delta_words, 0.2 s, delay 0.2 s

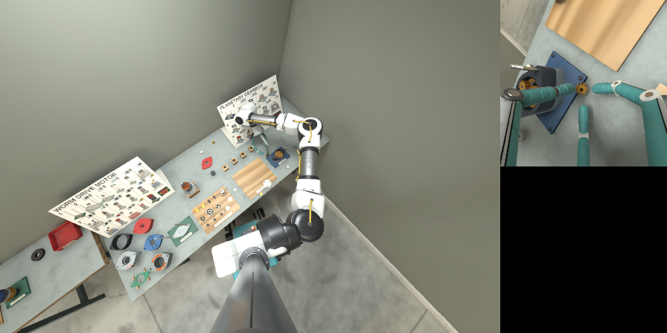R 98 980 479, 38 80 -47, -50 60 62, 29, tips 0 -21 200, 18 10 200, -18 11 200. Base. Camera 1012, 0 93 36, 100 0 0

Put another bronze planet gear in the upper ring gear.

R right 7 down 10 near 8 tipaway 0t500500500i500500500m500500500 B500500500
